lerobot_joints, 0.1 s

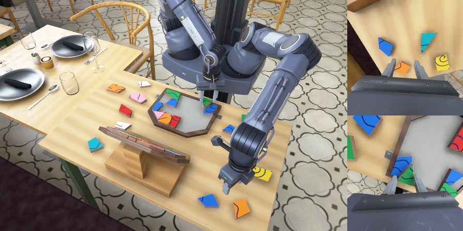R joints -38 54 18 111 -43 42 56, 283 97 48, 0 0 -100, 54 -84 1, 45. L joints 23 58 27 54 -44 73 -105, 626 336 72, 0 -1 -100, -94 35 -1, 50. Torso joints 488. Base. Camera 1048 374 789, -60 -35 -72, -50 87 -1
{"right_j1.pos": -38.0, "right_j2.pos": 53.8, "right_j3.pos": 17.7, "right_j4.pos": 110.6, "right_j5.pos": -42.9, "right_j6.pos": 42.2, "right_j7.pos": 56.2, "right_grip.pos": 41, "left_j1.pos": 22.8, "left_j2.pos": 58.3, "left_j3.pos": 26.8, "left_j4.pos": 54.0, "left_j5.pos": -44.5, "left_j6.pos": 72.8, "left_j7.pos": -104.7, "left_grip.pos": 46, "t1.pos": 488.1, "forward.pos": 0.0, "left.pos": 0.0, "turn_left.pos": 0.0}

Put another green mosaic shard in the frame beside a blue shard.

{"right_j1.pos": -38.0, "right_j2.pos": 54.5, "right_j3.pos": 17.6, "right_j4.pos": 110.5, "right_j5.pos": -43.3, "right_j6.pos": 41.8, "right_j7.pos": 57.1, "right_grip.pos": 32, "left_j1.pos": 22.8, "left_j2.pos": 58.4, "left_j3.pos": 26.8, "left_j4.pos": 53.9, "left_j5.pos": -44.5, "left_j6.pos": 72.8, "left_j7.pos": -104.7, "left_grip.pos": 46, "t1.pos": 487.9, "forward.pos": -0.2, "left.pos": -0.1, "turn_left.pos": 0.0}
